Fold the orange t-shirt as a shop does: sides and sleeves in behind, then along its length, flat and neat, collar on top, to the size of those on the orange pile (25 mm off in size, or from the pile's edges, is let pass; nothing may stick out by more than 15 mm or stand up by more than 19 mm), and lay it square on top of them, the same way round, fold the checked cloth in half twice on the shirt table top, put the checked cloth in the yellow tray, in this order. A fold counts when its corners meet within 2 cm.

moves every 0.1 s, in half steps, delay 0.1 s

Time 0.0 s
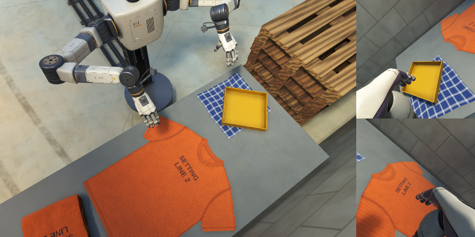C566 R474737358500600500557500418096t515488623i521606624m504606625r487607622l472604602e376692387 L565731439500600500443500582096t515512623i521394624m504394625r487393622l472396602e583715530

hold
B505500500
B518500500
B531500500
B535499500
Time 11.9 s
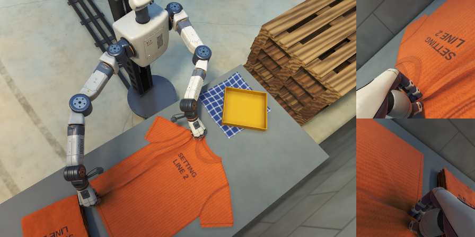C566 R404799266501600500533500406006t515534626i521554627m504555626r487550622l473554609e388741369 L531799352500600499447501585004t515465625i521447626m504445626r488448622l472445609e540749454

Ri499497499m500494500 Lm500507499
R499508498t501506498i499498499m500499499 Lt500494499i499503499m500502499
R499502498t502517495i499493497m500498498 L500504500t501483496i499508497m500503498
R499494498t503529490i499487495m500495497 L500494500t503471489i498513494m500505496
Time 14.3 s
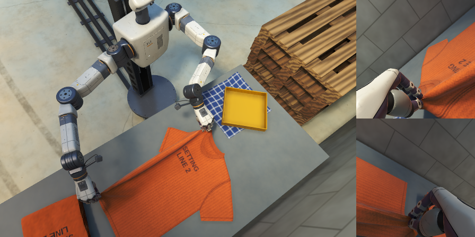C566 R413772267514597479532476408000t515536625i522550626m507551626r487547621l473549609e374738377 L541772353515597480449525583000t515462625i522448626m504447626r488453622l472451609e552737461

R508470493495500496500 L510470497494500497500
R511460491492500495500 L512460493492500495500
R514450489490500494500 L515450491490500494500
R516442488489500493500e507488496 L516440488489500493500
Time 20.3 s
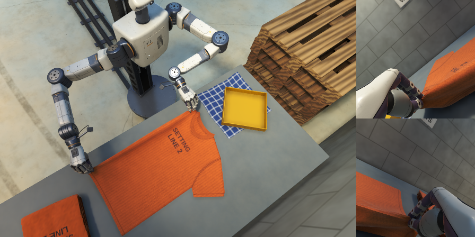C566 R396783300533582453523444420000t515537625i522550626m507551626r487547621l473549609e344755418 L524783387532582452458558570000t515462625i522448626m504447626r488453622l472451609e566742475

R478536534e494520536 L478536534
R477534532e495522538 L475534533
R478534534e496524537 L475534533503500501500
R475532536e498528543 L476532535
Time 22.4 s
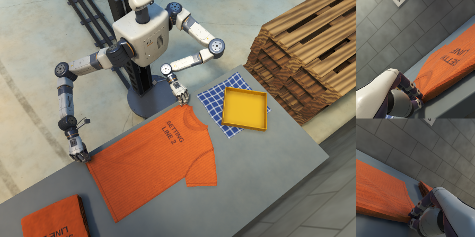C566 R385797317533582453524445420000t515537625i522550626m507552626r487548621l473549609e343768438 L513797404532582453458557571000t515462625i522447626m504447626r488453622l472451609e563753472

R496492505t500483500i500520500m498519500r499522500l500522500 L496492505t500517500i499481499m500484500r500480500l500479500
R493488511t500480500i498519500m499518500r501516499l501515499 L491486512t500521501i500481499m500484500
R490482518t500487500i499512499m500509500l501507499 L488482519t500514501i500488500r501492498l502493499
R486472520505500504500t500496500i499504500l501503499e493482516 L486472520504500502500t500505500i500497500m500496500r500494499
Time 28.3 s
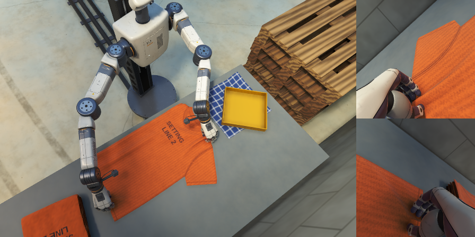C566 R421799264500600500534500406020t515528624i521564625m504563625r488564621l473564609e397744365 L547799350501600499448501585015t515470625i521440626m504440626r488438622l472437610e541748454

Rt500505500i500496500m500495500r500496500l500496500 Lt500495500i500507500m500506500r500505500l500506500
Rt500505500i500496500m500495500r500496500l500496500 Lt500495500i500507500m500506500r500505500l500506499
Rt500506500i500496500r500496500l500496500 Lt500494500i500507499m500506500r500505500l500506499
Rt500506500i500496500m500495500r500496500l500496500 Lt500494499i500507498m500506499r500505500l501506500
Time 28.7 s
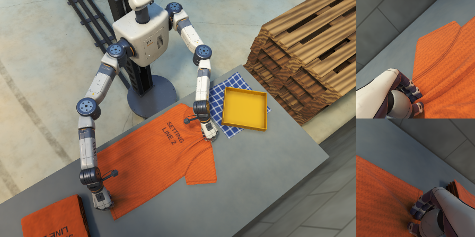C566 R421799264500600500534500406011t515532625i521559625m504557625r488559621l473559609e397744365 L547799350501600499448501585004t515466625i521447626m504446626r488444622l472444610e541748454

Rt500506499i500496500m500495500r500496500l500496500 Lm500506499r500506500l501505500
Rt500507499i500495500m500495500r500496500l500495500 L501510497t500492498i499505498m500502499r500506500
Rt500503499i500495500m500495500r500495500l500495500 Lt501488496i499507497m500502498
Ri500494500m500495500r500495500l500495500 Lt501486496i499508497m500502498
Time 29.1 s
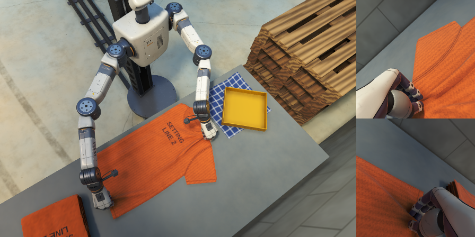C566 R421799264500600500534500406003t515536625i521555626m504552625r488554621l473554609e397744365 L547799350501600499448501585000t515465625i521450626m504451626r487451622l473450609e541748454

R499510498i500494499m500495500r500495500 L502508499t502482494i499510496m500504498
R497504499i500493498r500496500 L500502500t503472488i498516493m501507496
R495496503t501513496i499494497m500497498 L498494504501500502500t505464482i497521490m501510495
R491484508501502502500t503526490i498488495m501494496 L493482509t505464482
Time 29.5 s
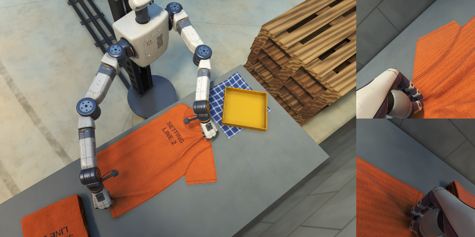C566 R421799263500600500534500406000t514534625i522551626m504548626r488548622l473549609e396744365 L547799350500600500448501585000t515463625i521450626m504450625r487453622l473451609e541748454

R488472514t505537482i497483491m501492494 L490470515
R484462524t505537482i498481491m501491494 L486464524t505465482
R481460530 L482460532
R478460529 L480460533i497521489
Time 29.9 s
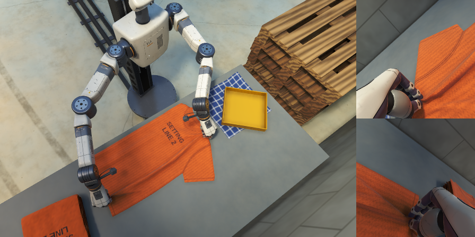C566 R419794266499600500533500406000t515538624i522551625m504549625r488547622l473549609e390742368 L545794353500600500448500585000t514461624i522450626m503451625r488453622l473451609e546745456

R476460530 L480460533
R476460530m501489494 L482460532
R477460532 L482460532i497522489m502510494
R479460531 L480460533
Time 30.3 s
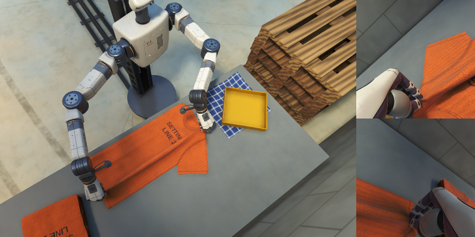C566 R414786272499600500533500406000t515539624i520552626m504549625r488547622l473549609e380740373 L541786359500600500448500585000t514460624i521449626m503450626r488453622l473451609e552741461

R478462529m499489494 L479462531503500501500e516470516
R480466526e473496518 L481466527
R483472522 L485472523
R489478516 L490478518
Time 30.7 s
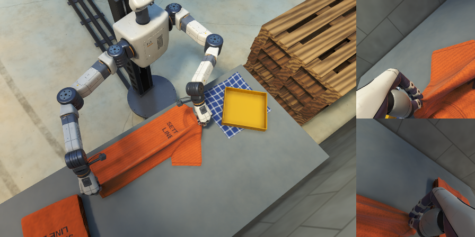C566 R410779278499600500533500406000t516538624i521552626m508549626r488547622l473549609e373739377 L537779366500600500448500585000t515460624i522450626m507450626r488453622l473451609e556736464

R491488512i498480490 L494488513
L496492505
R498498501
hold
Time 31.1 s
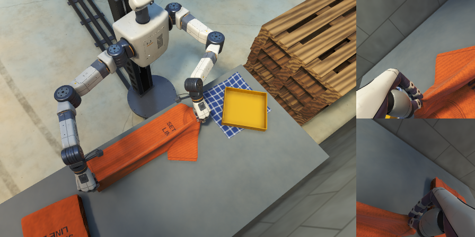C566 R408775281499600500533500406000t517538624i522551626m508550626r488547622l473549609e370739379 L535775368500600501448499585000t515460624i522450626m507450626r488453622l473451609e557734465

hold
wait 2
R498494504 L498494504
R493488509 L494488510
R489480516 L490480518
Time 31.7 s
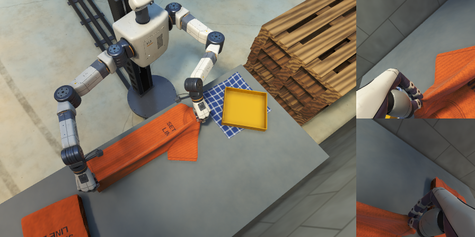C566 R408775281499600500533500406000t517538624i522551626m508550626r488547622l473549609e370739379 L535775368500600501448499585000t515460624i522450626m507450626r488453622l473451609e557734465

R485472523 L487474522
R481466527 L483466526
R479460531 L479460531
R475458533 L476458535
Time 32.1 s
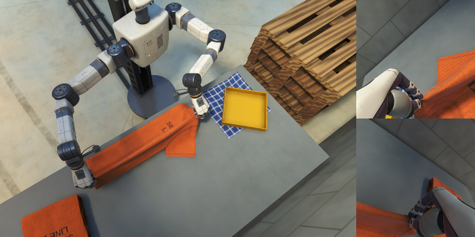C566 R405770285499600500533500406000t517538624i522551626m508550626r488547622l473549609e367739382 L532770372500600501448499585000t515460624i522450626m507450626r488453622l473451609e559731467

R475456533 L478456534
R475458533 L479456536
R478456534 L478456534500500500500
R477458532 L478458534
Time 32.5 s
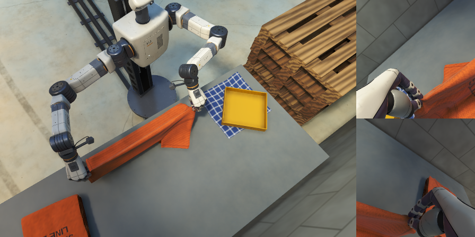C566 R400761292500600500533500406000t517538624i522551626m508550626r488547622l473549609e362739386 L528761379500600500448500585000t515460624i522450626m507450626r488453622l473451609e560726470

R477456532502498499500 L478458534
R475458533 L476458535
R478458534e490508511 L478458534
R475458533e494508510 L478456534
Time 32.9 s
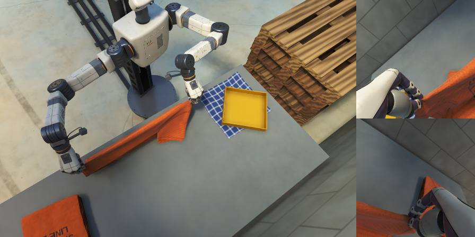C566 R396752299500600500534500406000t517538624i522551626m508550626r488547622l473549609e360739389 L523752386500600500448500585000t515460624i522450626m507450626r488453622l473451609e561722472

R475456533500500500500e495506508 L478458534
R475456533e497502506 L478456534
R477458532e498504504 L478458534
R481462530 L481462530
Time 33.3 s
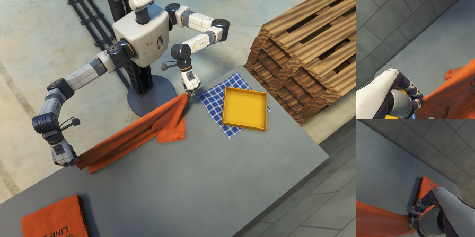C566 R391743305500600500534500406000t517538624i522551626m508550626r488547622l473549609e358741391 L519744393500600500448500585000t515460624i522450626m507450626r488453622l473451609e561717473

R484468524 L485470525e496464514
R487476517 L490476518500500500500e496460516
R491484512 L491482512e496466514
R495492508 L495492508e497484506
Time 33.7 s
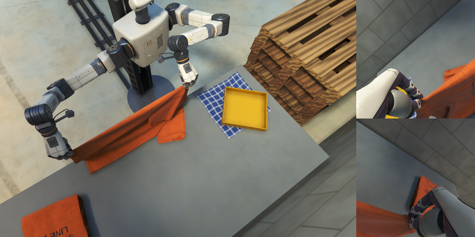C566 R387737311500600500534500406000t517538624i522551626m508550626r488547622l473549609e358741392 L515737398500600500448500585000t515460624i522450626m507450626r488453622l473451609e561710476

hold
hold
hold
hold
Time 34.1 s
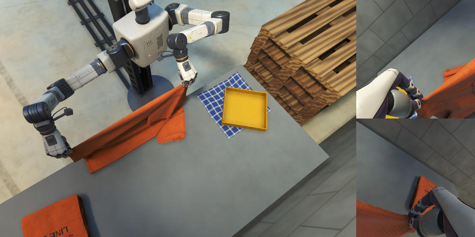C566 R386736311500600500534500406000t517538624i522551626m508550626r488547622l473549609e358741392 L515736399500600500448500585000t515460624i522450626m507450626r488453622l473451609e560708477

hold
hold
hold
hold
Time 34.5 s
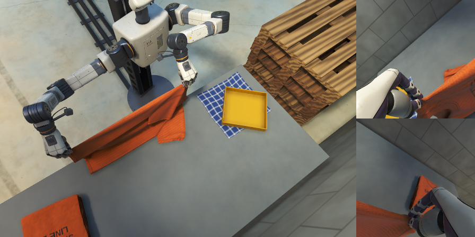C566 R386736311500600500534500406000t517538624i522551626m508550626r488547622l473549609e358741392 L515736399500600500448500585000t515460624i522450626m507450626r488453622l473451609e560708477

hold
hold
hold
hold
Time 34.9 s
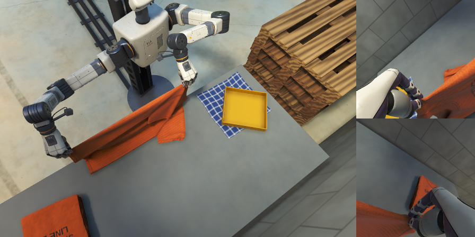C566 R386736311500600500534500406000t517538624i522551626m508550626r488547622l473549609e358741391 L515736399500600500448500585000t515460624i522450626m507450626r488453622l473451609e560708477

hold
hold
hold
hold
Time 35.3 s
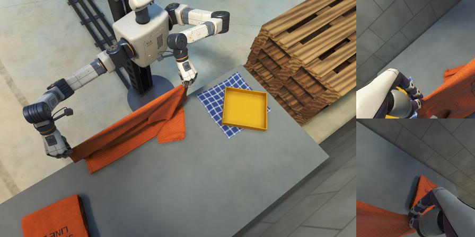C566 R386736311500600500534500406000t517538624i522551626m508550626r488547622l473549609e358741391 L515736399500600500448500585000t515460624i522450626m507450626r488453622l473451609e560708477

hold
hold
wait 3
R498502504 L498502504
R495506508 L495506508
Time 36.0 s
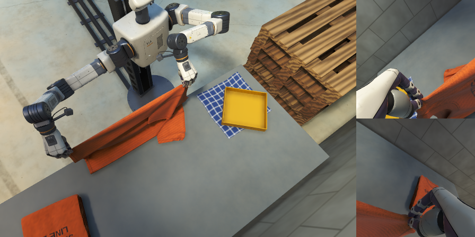C566 R386736311500600500534500406000t517538624i522551626m508550626r488547622l473549609e358741392 L515736399500600500448500585000t515460624i522450626m507450626r488453622l473451609e560708477

R493512511 L493510511
R492516514 L489516513
R493522511 L493522511
R496526505 L496528505
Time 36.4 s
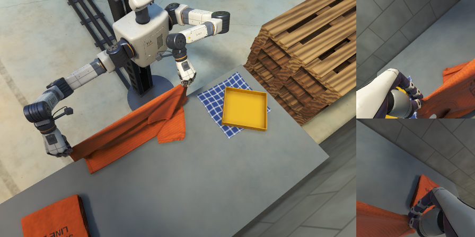C566 R385738314500600500534500406000t517538624i522551626m508550626r488547622l473549609e356742394 L513738401500600500448500585000t515460624i522450626m507450626r488453622l473451609e561709477

R507522491 L506524490
R515516477 L516516476
R521510469 L523508468
R523506468 L523506468
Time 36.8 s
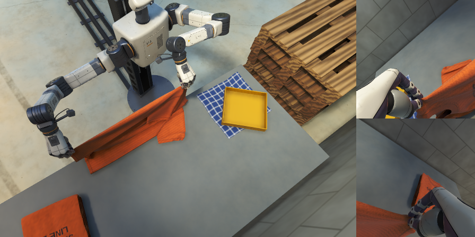C566 R386742312500600500534500406000t517538624i522551626m508550626r488547622l473549609e355743396 L514742400500600500448500585000t515460624i522450626m507450626r488453622l473451609e561712476

R523504468 L521504469
R521504469 L521506469
R519510470 L519510470
R519518473 L519518473
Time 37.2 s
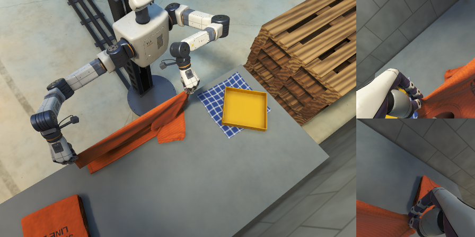C566 R391744306500600500534500406000t517538624i522551626m508550626r488547622l473549609e358741391 L518744393500600500448500585000t515460624i522450626m507450626r488453622l473451609e561713475

R516526476 L516526476
R512530481 L515530482e502512496
R511532484 L511532484e503512498
R510532485 L511532484
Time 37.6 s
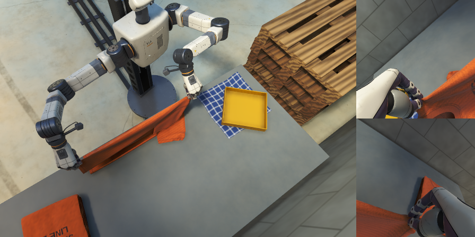C566 R394748301500600501534501406000t517538624i522551626m508550626r488547622l473549609e360740389 L522748388500600500448500585000t515460624i522450626m507450626r488453622l473451609e561716473

R510534482 L511534484
R510534482 L511534484
R511534484 L511532484
R511532484 L511532484
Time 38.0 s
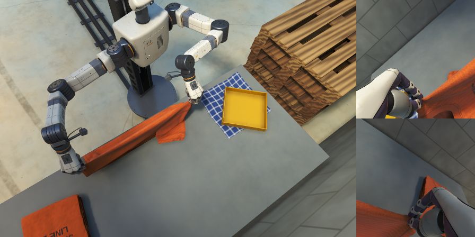C566 R396755297500600500534500406000t517538624i522551626m508550626r488547622l473549609e360740389 L524755385500600500448500585000t515460624i522450626m507450626r488453622l473451609e561720472

R514528480 L514528480
R518522475 L516524476
R520520472 L520520472
R519518470 L520518472
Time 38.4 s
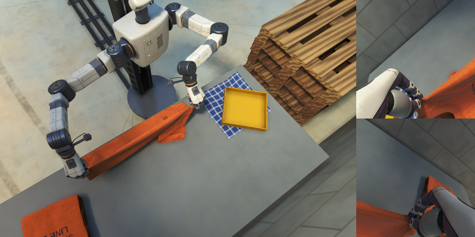C566 R399761293500600500534500406000t517538624i522551626m508550626r488547622l473549609e361739387 L527761381500600500448500585000t515460624i522450626m507450626r488453622l473451609e561724471

R517520474 L517520474
R515524477 L515526477
R512530481 L512530481
R510532485 L511532484e497512495
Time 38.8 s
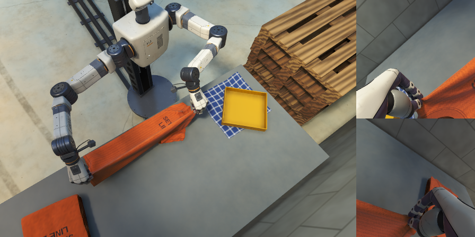C566 R403765288500600500534500406000t517538624i522551626m508550626r488547622l473549609e365739384 L531765376500600500448500585000t515460624i522450626m507450626r488453622l473451609e560727469

R510534485 L511534487e497510495
R511534484 L511534484
R514530480 L514530480
R516524476 L516524476
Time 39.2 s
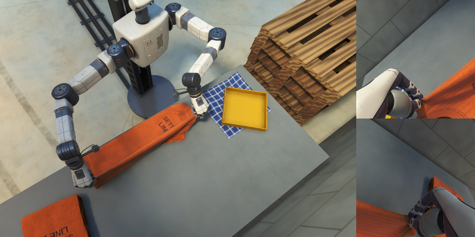C566 R405772285500600500534500406000t517538624i522551626m508550626r488547622l473549609e367739382 L533772372500600500448500585000t515460624i522450626m507450626r488453622l473451609e559730468

R519518473 L519518473
R520514472 L520514472
R519514470 L522512471
R519514470 L519514470
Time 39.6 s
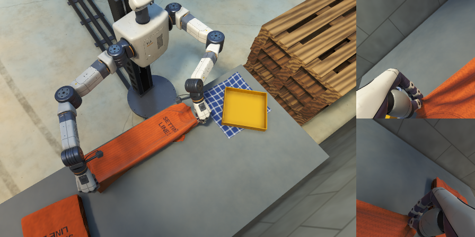C566 R409777279500600501534500406000t517538624i522551626m508550626r488547622l473549609e372739378 L537776367500600500448500585000t515460624i522450626m507450626r488453622l473451609e557733465

R519516473 L519518473
R517522474 L518522475
R516526476 L516526476
R514530480 L514530480
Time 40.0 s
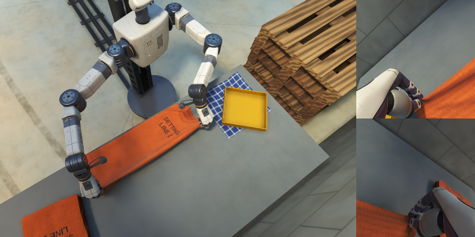C566 R413780274500600500534500406000t517538624i522551626m508550626r488547622l473549609e379739374 L540780361500600500448500585000t515460624i522450626m507450626r488453622l473451609e553735462

R512532481e521498488 L512532481
R512532481e522498487 L512532481
R512530481 L512532481
R512532481 L513534483
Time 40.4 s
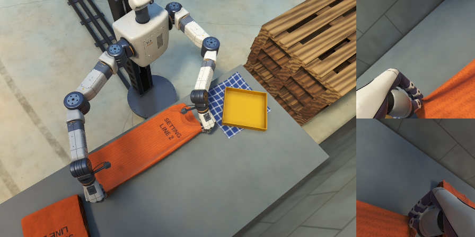C566 R416786270500600500534500406000t517538624i522551626m508550626r488547622l473549609e384739371 L543786357500600500448500585000t515460624i522450626m507450626r488453622l473451609e550738460

R512532481 L515532482
R513532483 L512532481
R510530485 L508528486
R507526489 L507524489
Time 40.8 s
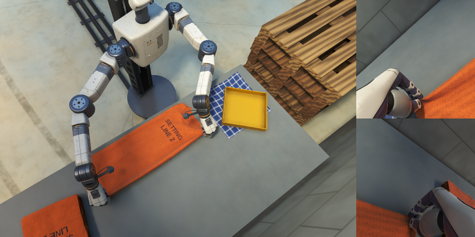C566 R418793266500600500534500406000t517538624i522551626m508550626r488547622l473549609e390741368 L546793354500600500448500585000t515460624i522450626m507450626r488453622l473451609e547743457

R505518492 L505518492
R504512495 L504514495
hold
hold
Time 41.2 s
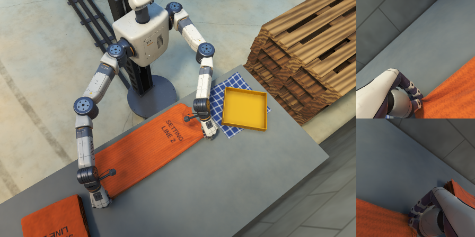C566 R419797264500600500534500406000t517538624i522551626m508550626r488547622l473549609e394743366 L547797352500600500448500585000t515460624i522450626m507450626r488453622l473451609e544745456

hold
L500500500
hold
Ri497481491m497489494
R499500498t501524489i498489495m496496497r499505501l499505501 Lt503477489i498513494m497505496r499494500l498495501
R500500496t499503497i500505499m497507499r499513501l498513501 L501500497t501498497i499493500m498493499r500487500l498486501
R501496495t499488500i500515501m497516500r500516500l499519500 L502496496t500514500i500483500m498487500r500479500l499480500
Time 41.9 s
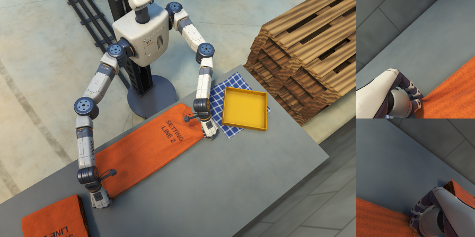C566 R419797264500600500534500406000t516538624i521552626m507550626r487548622l472550609e394743366 L547797352500600500448500585000t515460624i522450626m507449626r487452622l472450609e544745456

R503492494t499484501i499516501m499516500r500517499 L503492494t500517501i498480501m499482500r500484500l501485500
R504482495t499482501i498515499m499514500r501511499 L503482494t500518502i498484499m499485500r500489500
R503474498t500492501i499506499r500507500l501506500 L501472495t500508501i499494500m499493500l501495500
R502462499t500498500l501504500 L503460498t500502500
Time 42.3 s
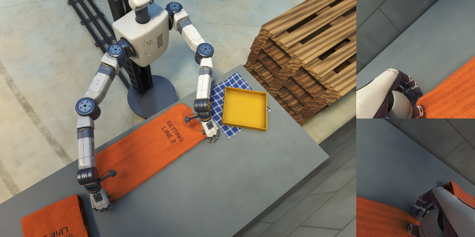C566 R420796263500600500534500406026t515526624i521568626m504566625r487567621l471568609e396743365 L548796351500600500448500585028t515474624i521431626m504432625r487433622l472431610e543744455

R500450500t500501500 L501452502t500499500i500501500
R498444504r500501500 L499444505
R493442509t500501500e491488501 L495442508e510464506
R491448512e476478510 L491448512e506476503
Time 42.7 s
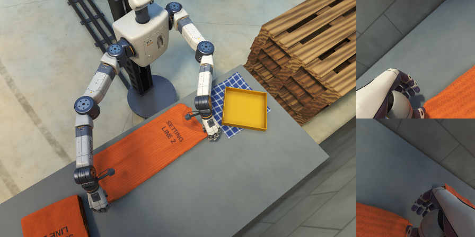C566 R420786263500600500534500406031t515524624i521570625m504570625r487569622l472572609e396739366 L548786351500600500448500585031t515476624i521430625m504430625r487431622l472428610e543740455

R491460512 L491460512e512474509
R493478509 L493478509
R498492504500500500500 L499492503
R500500500 L499500498500500500500
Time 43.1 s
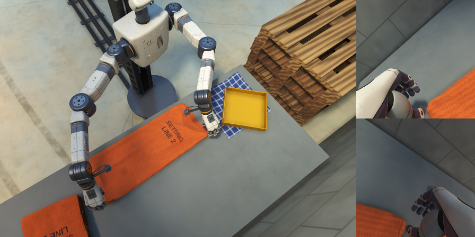C566 R418778265500600500534500406030t515524624i521570625m504570625r487570622l472572609e392736367 L546778353500600500448500585031t515476624i521430625m504430625r487431622l472428610e546735456

hold
hold
R496502500497504499500t500505500i500495500m500495500r500495500l500495500
R488504500495508499500
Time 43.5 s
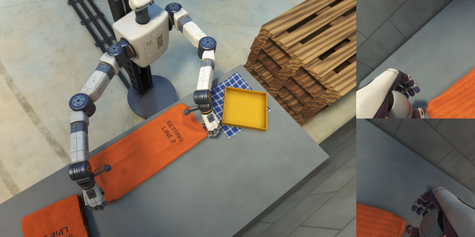C566 R418778265500600500534500406030t515524624i521570625m504570625r487570622l472572609e392736367 L546778353500600500448500585031t515476624i521430625m504430625r487431622l472428610e546734456

R478506499493514500500t500505500i500495500r500495500l500495500
R469508499490518499500t500505500i500495500m500495500r500495500l500495500
R464508498487522498500i500495500m500495500r500495500l500494500
R458510499486524499500t500504500i500495500m500495500r500495500l500494500
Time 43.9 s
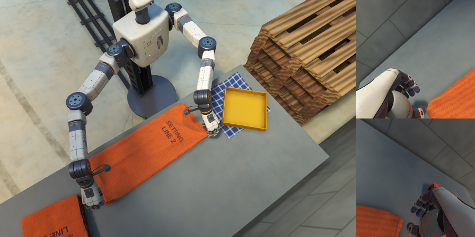C566 R414779265500600495525495403019t515530624i521564626m504564625r487564622l472566609e386737370 L546778353500600500448500585031t515476624i521430625m504430625r487431622l472428610e546734456

R455512499484526500500t500504500i500494500m500495500r500495500l500494500
R455514499484528500500t500504500i500494500m500495500r500495500l500494500
R456514500485528497500t500505500i500494500m500495500r500495500l500494500
R456514500485528497500t500505500i500494500m500495500r500495500l500494500
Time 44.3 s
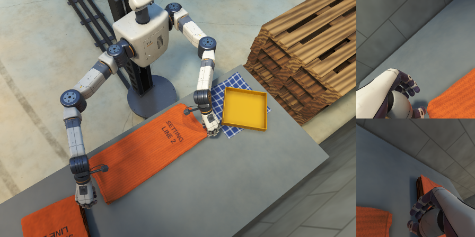C566 R406781264499599484507484401007t515535624i521557626m504558625r487558622l472559609e378739374 L546778353500600500448500585031t515476624i521430625m504430625r487431622l472428610e546734456

R458516499484528500500t499505500i500495500m500495500r500495500
R462520499484528500500t499505500m500496500r500496500
R468530500484528500500t500503499i500496499m500499500
R475536501487528501500t502515494i499491496m500496498
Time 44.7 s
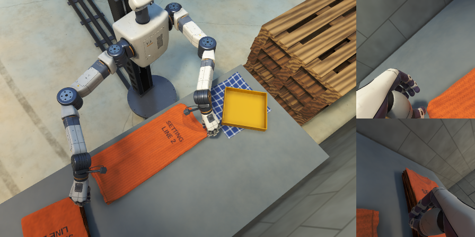C566 R397784264495596474488473404000t515540625i521552626m504552625r487552622l472553610e373740378 L546778353500600500448500585031t515476624i521430625m504430625r487431622l472428610e546734456

R482540501488524503500t503523490i499487494m501494497
R489538502489520502500t505534482i498481490m501490495
R492534502492516502500
R494528501496512500500m500492496l499501500
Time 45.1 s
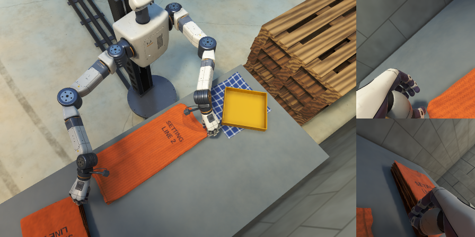C566 R393791264489593466472464411000t514545623i521551626m504550624r487551622l473552609e372741378 L546778353500600500448500585031t515476624i521430625m504430625r487431622l472428610e546734456

R497514499497506499500t505528484i497481491
hold
R500500500t505526485
Rt505524487i498482491m502493496
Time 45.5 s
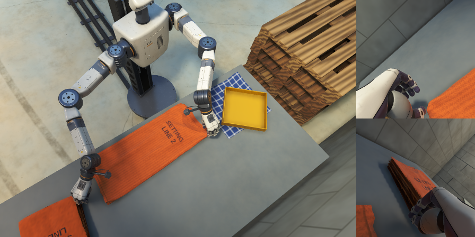C566 R392795264487593464467462413000t514548622i521552626m503549624r487551622l473553609e373742377 L546778353500600500448500585031t515476624i521430625m504430625r487431622l472428610e546734456

Rt505523487
R497500499t505525486i498481491m501493496
R494500497t505527484i499479490m500492495
R488502495
